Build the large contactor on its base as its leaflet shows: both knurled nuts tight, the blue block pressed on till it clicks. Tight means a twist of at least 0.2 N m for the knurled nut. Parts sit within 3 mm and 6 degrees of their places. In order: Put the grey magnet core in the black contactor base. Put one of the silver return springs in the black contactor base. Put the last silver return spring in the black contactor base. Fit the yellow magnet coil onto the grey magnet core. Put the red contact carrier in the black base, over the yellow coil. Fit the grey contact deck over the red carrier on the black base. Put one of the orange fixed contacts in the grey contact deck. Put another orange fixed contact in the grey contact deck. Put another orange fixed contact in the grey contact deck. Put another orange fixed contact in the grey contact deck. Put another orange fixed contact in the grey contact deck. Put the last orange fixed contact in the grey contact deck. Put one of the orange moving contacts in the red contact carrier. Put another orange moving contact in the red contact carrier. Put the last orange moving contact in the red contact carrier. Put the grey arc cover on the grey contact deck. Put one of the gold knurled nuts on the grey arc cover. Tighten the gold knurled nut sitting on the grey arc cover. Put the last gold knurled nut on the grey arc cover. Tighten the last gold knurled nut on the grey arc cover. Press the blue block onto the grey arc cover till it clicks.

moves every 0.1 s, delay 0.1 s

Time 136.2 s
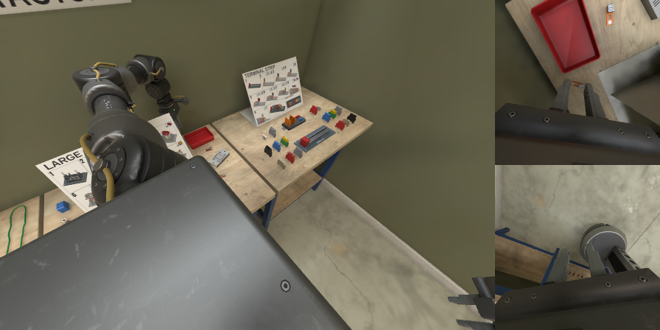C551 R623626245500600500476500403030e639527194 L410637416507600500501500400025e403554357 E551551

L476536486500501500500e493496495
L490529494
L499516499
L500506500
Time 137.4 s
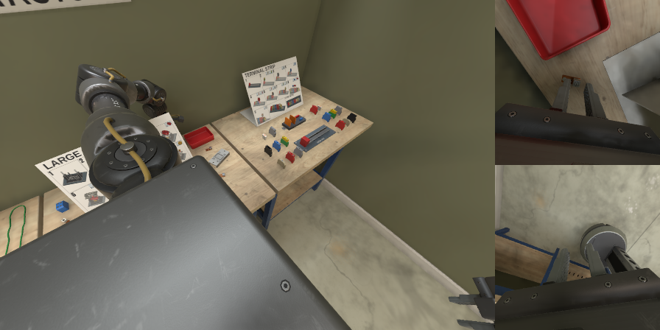C551 R623626245500600500476500403030e638526194 L401657411506600500500500400025e404554358 E551551

L499502499
hold
hold
hold
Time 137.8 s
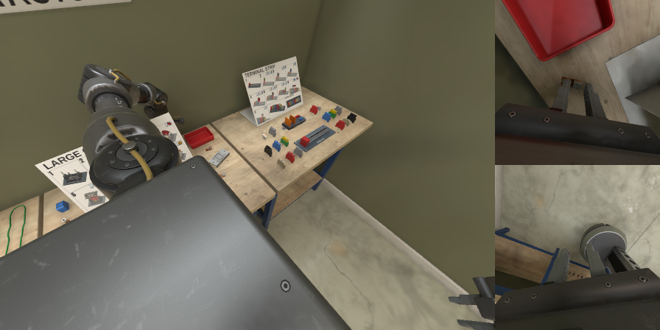C551 R623626245500600500476500403030e638526194 L401658411507600500500500400025e404554358 E551551

L500500500500500500484
hold
hold
hold
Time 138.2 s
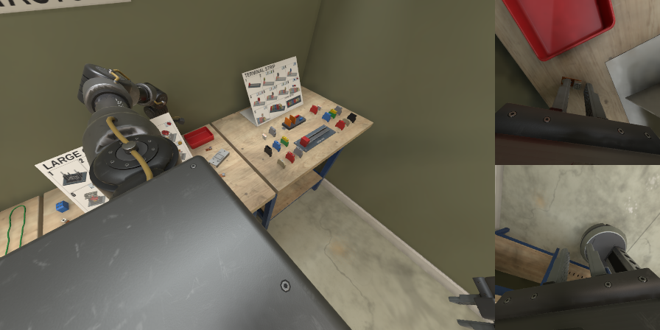C551 R623626245500600500476500403030e638526194 L401658411507600500500500400024e404554358 E551551

hold
hold
L500492500
L500479500
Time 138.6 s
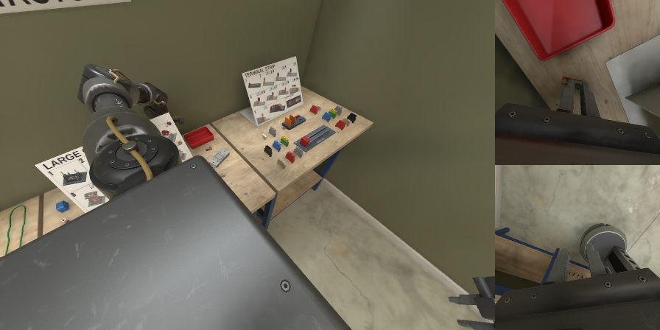C551 R623626245500600500476500403030e638526194 L401657411506600500500500400012e403554358 E551551

L503467501501500497500
L508460502501499493500
L513457504501498490500
L517456506501497488500e493489494
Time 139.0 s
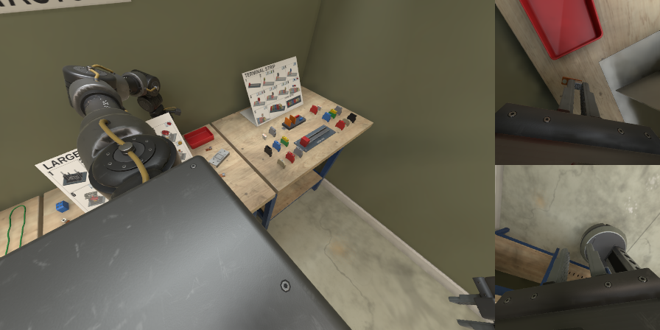C551 R623626245500600500476500403030e638526194 L403644412513599502501501400012e399552354 E551551

L520457506501497487500e495487495
L522458505501498486500e495485496
L525459504501499486500e496483496
L527460503502499487500e494483493
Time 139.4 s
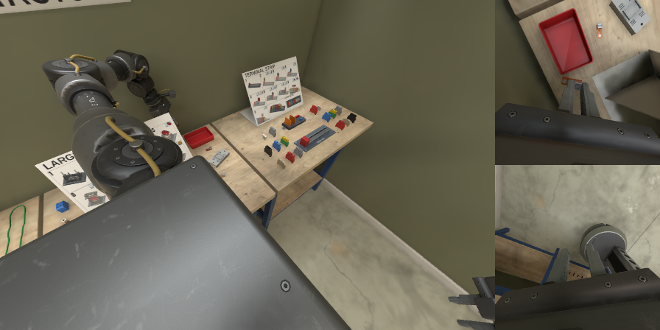C551 R623626245500600500476500403030e638526194 L412624415533594505505503400012e396545351 E551551

L531462500502500488500e493483491
L534466497502501489500e494481490
L537472493501503490500e495482491
L540478489501505493500
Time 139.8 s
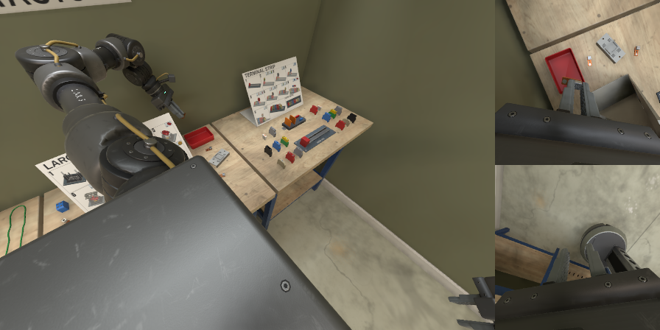C551 R623626245500600500476500403030e638526194 L424611414545589507504505400012e394540348 E551551

L542483486501506495500
L543489483500507497500
L541495480499508499500
L540500478499509500500
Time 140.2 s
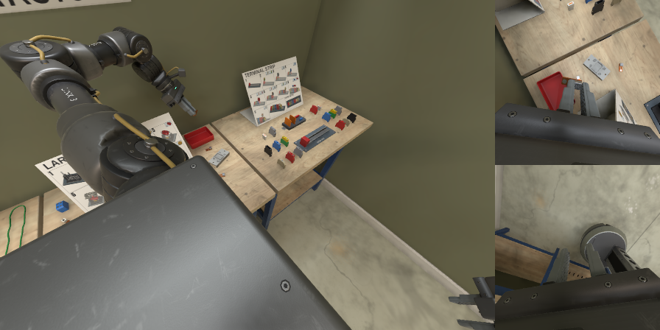C551 R623626245500600500476500403030e638526194 L441605408551586503496506400012e392537345 E551551

L540502476499509501500
L538505474498508502500
L536506473497508503500
L535508472497508503500
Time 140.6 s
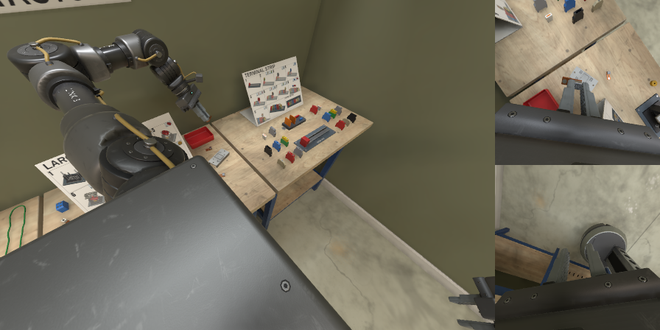C551 R623626245500600500476500403030e638526194 L457607398548587495484503401012e393538347 E551551

L535508471498508503500e509510511
L535509470499507503500
L534508470499507503500
L533507469499507503500
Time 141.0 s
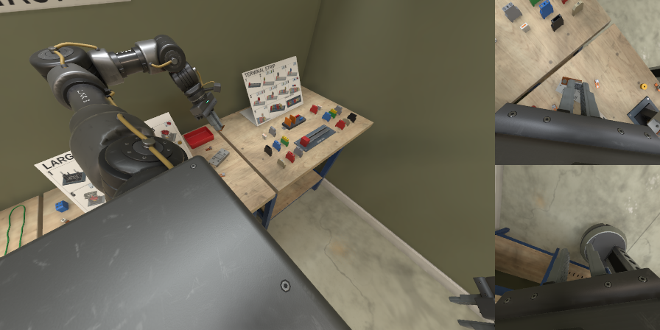C551 R623626245500600500476500403030e638526194 L472610387543589488473500404012e397541352 E551551

L533506469500506503500
L532505469501505502500
L532505468501506502500
L531504467501506502500
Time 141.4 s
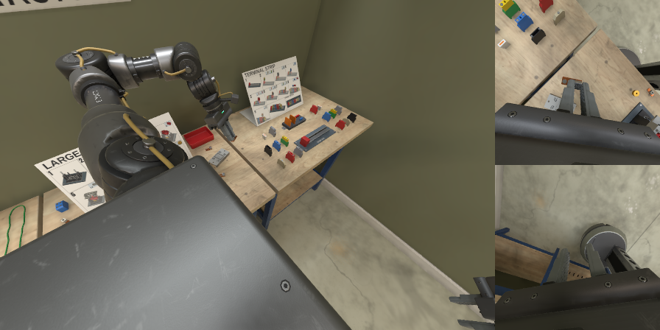C551 R623626245500600500476500403030e638526194 L487613372538591485464499407012e405546359 E551551

L531503467502505502500
L531502467502505502500
L531502467501506503500e536512522
L531502466501507504500e544510523
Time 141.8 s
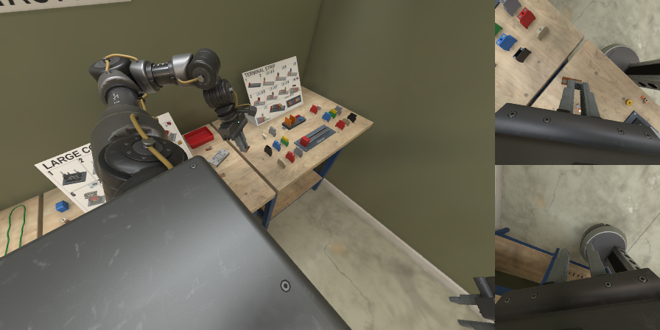C551 R623626245500600500476500403030e638526194 L500614359533593484457500410012e417552367 E551551

L531502467501507505500e549505522
L530502467500507505500e554501521
Re500501500 L530502467500507505500e558492518
L530502466501507506500e563484515
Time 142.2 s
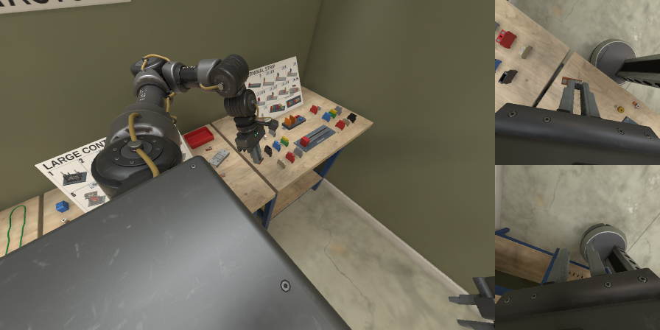C551 R623626245500600500476500403030e638526194 L511615347526595482449498414012e433553374 E551551

L529502466501506506500e564479512
L530501465501506505500e566474505
L529502466502507504500e567473499
L529501467502506504500e566472494
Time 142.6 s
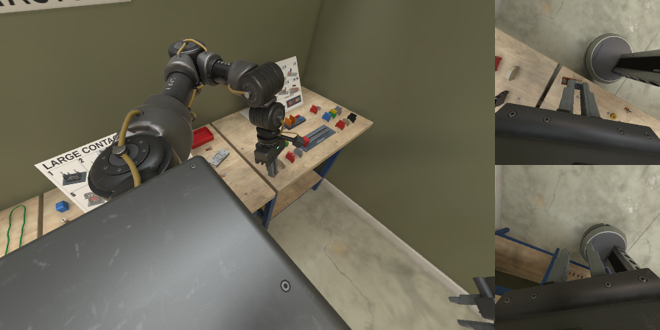C551 R623626245500600500476500403030e638527194 L525616331516597482441495420012e466542379 E551551

L529502466502506503500e566473488
L529502466503505503500e565481485
L528501466503505502500e562489480
L529501465503505501500
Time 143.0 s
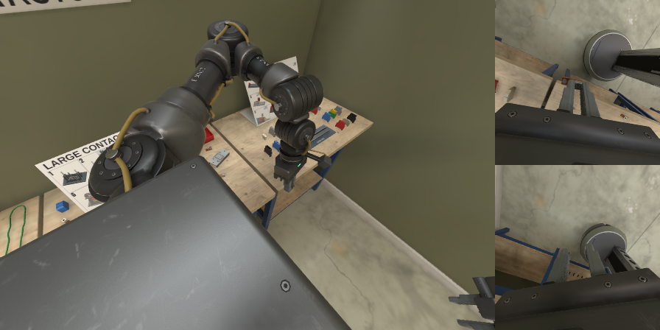C551 R623626245500600500476500403030e638527194 L536617319510598485436495424012e487535375 E551551

L529501465503505501500
L529501465503505501500
L528501465503505501500
L528501465503506500500e546487463
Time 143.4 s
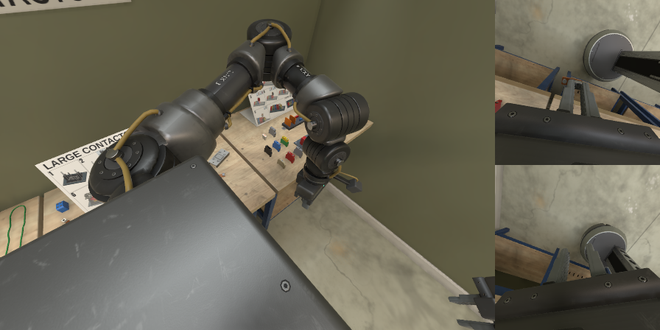C551 R623626245500600500476500403030e638527194 L550618303507599489430497429012e517533361 E551551

L528501466503506500500e542480459
L529501466503505501500
L526504469503504501500
L520507475502504501500
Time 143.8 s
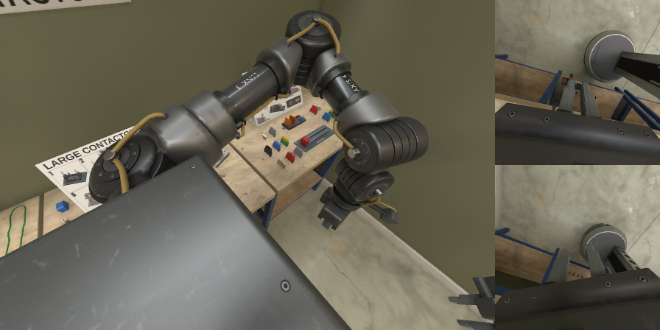C551 R623626245500600500476500403030e638527194 L560618291505600493425499434012e530528349 E551551

L513507484501503500500
L505504494
hold
hold
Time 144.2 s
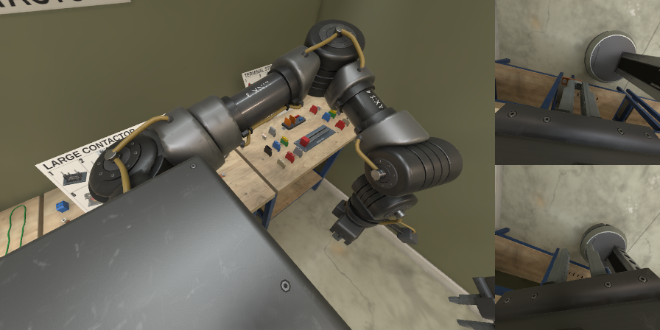C551 R623626245500600500476500403030e638527194 L565621285505600494423500436012e538529340 E551551

hold
hold
B500500503
B500500510
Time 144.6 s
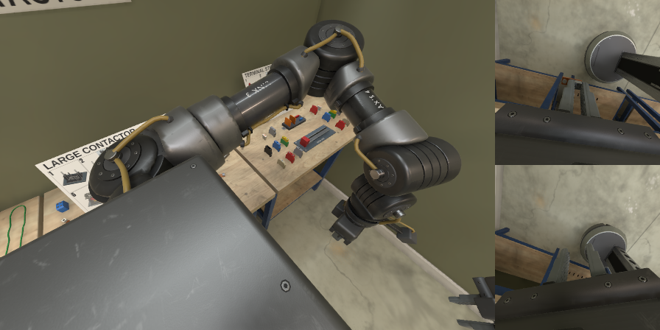C551 R623626245500600500476500403030e638527194 L565621285505600494423500436012e538530341 E551551

L500500500 B500500518
B500500525
R499500502 L499500501 B500500531
B500500538
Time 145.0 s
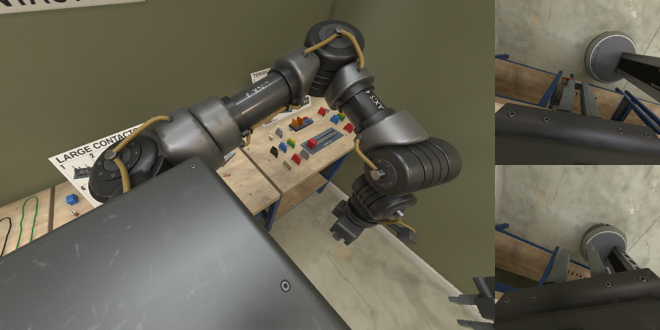C551 R623626245500600500476500403030e638527192 L565621285505600494423500436012e539530340 E551551

B500500544
B500500551
R499499501 L499499501500499500500 B500500556
B500500561
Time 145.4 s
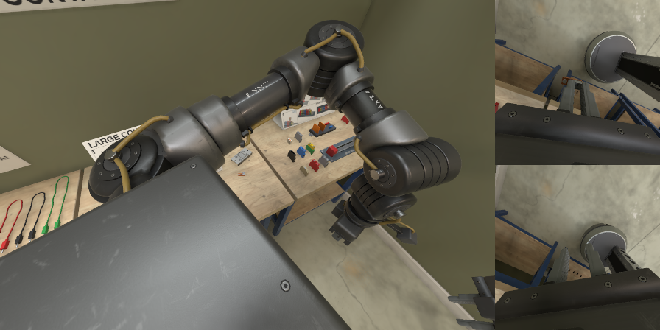C551 R623626245500600500476500403030e637527191 L565621285505600494423500436012e540530340 E551551

L499500501 B500500567
B500500570
B500500574
B500500579
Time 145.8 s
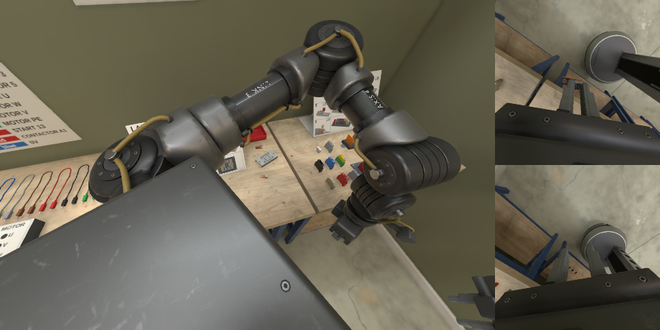C551 R623626245500600500476500403030e637527190 L565621286505600494423500436012e541530339 E551551

B500500582
R499500501 B500500584
B500500585
B500500587
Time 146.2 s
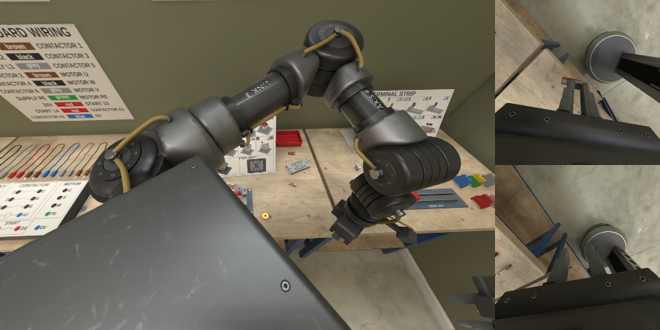C551 R623626246500600500476500403030e638527194 L565621286505600494423500436012e537530341 E551551

R500499500 B500500587
L499499500 B500500587
B500500587
B500500585
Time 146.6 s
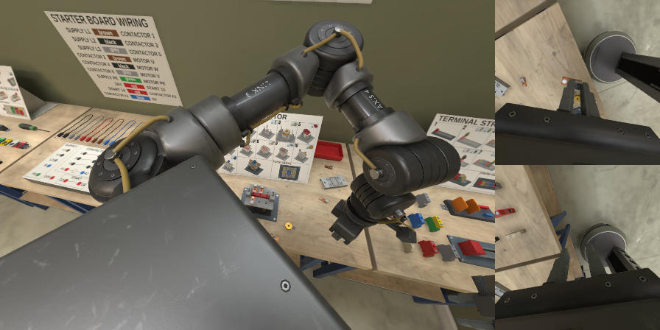C551 R623626246500600500476500403030e637527190 L565621286505600494423500436012e541530339 E551551

B500500583
B500500582
B500500578
B500500574
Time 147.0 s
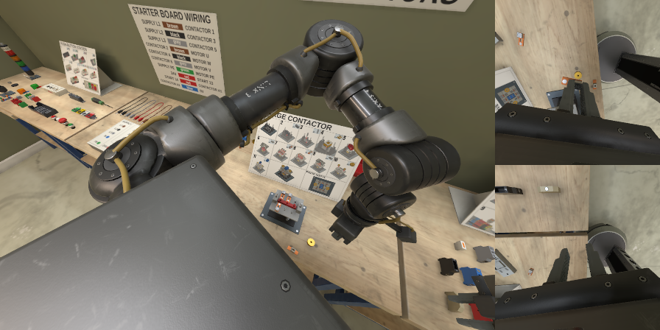C551 R623626246500600500476500403030e638527194 L565621286505600494423500436012e537529341 E551551

B500500569
L500500499 B500500565
B500500561
R499500499 B500500554
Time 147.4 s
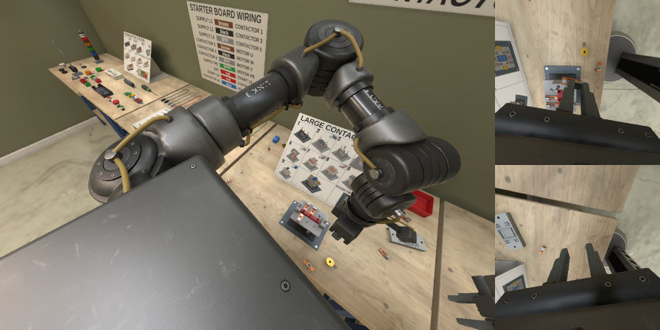C551 R623626246500600500476500403030e638527191 L565621286505600494423500436012e540530340 E551551

B500500549
R500500499 B500500543
B500500537
B500500530
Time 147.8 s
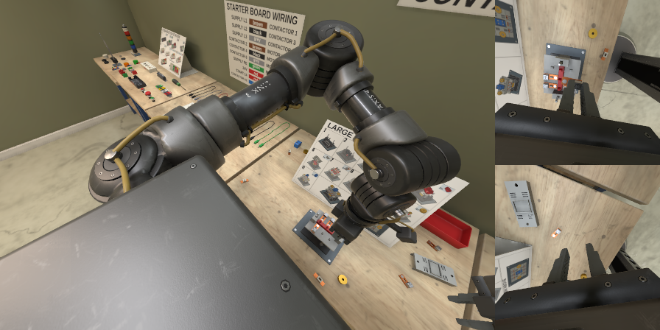C551 R623626245500600500476500403030e638527192 L565621286505600494423500436012e539530340 E551551

R500500499 B500500522
L501500499 B500500515
R500500498 L501500498501501500500 B500500508
hold
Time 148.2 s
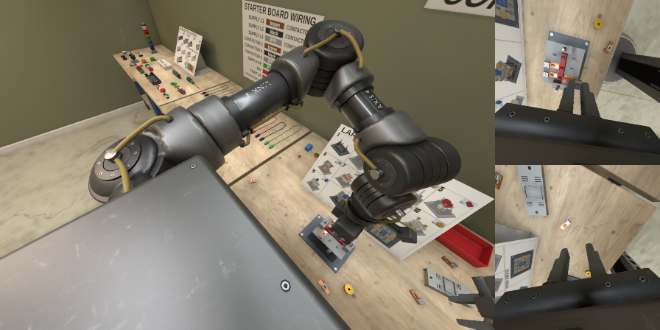C551 R623626245500600500476500403030e638527194 L565621285505600495423500436012e538530340 E551551

hold
hold
hold
hold
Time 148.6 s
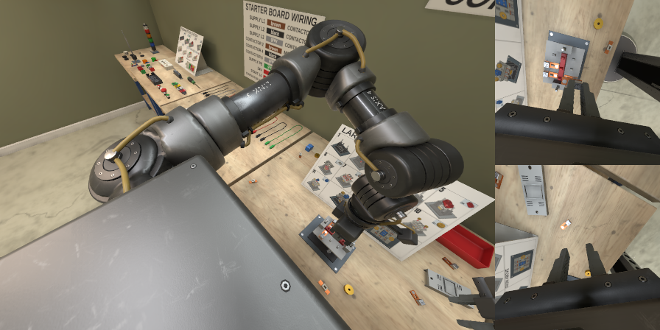C551 R623626245500600500476500403030e638527194 L565621285505600495423501436012e538529340 E551551

L501516500
L502532499
L501538499
L502532501
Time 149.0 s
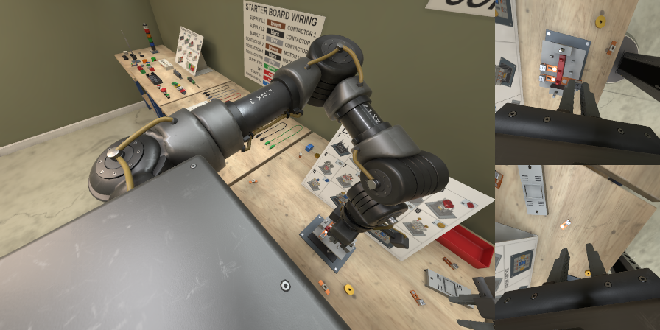C551 R623626245500600500476500403030e638527194 L566629285505600495423500436012e540535340 E551551

L500519501
L499508500
L499500499
hold
